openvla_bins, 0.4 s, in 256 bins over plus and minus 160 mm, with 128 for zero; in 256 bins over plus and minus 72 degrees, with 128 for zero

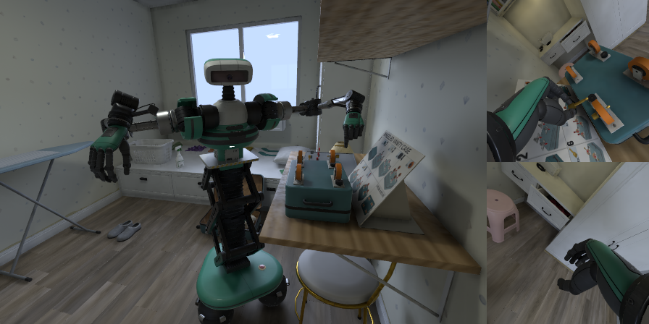R -352 35 664, 5 95 30, -19 30 -93, 42, tips 15 18 125, 21 75 125, 4 76 125, -12 76 122, -28 78 109. L 438 -76 989, -2 97 23, 38 -20 90, 1, tips 16 -36 124, 16 -59 126, 6 -45 63, -10 -43 56, -22 -42 51. Base. Camera 1336, -4 -95 -30

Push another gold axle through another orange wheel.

128 128 128 128 128 128 112 128 128 128 128 128 128 128 128 128 128 128 128 128 128 128 121 163 58 123 116 128 1 128 128 128 128 128 128 128 128 128 128 128 128 128 128 128 128 128 128
